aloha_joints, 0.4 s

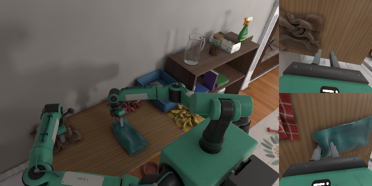R joints 78 8 -89 59 92 -92 -39, 654 -4 38, -25 1 -97, -97 0 25, 30. L joints 92 49 -96 81 92 -85 -58, 680 360 145, 0 -1 -100, -100 0 0, 29. Torso joints 658. Base. Camera -157 535 1158, 57 -49 -66, -62 -78 4
[1.603, 0.848, -1.674, 1.406, 1.605, -1.489, -1.017, 0.26, 1.355, 0.133, -1.560, 1.030, 1.598, -1.597, -0.676, 0.28, 0.658, 0.000, 0.000, 0.000]

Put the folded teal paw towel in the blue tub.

[1.602, 0.852, -1.674, 1.425, 1.604, -1.488, -0.976, 0.26, 1.361, 0.130, -1.555, 1.023, 1.600, -1.605, -0.682, 0.28, 0.658, 0.000, 0.000, 0.000]
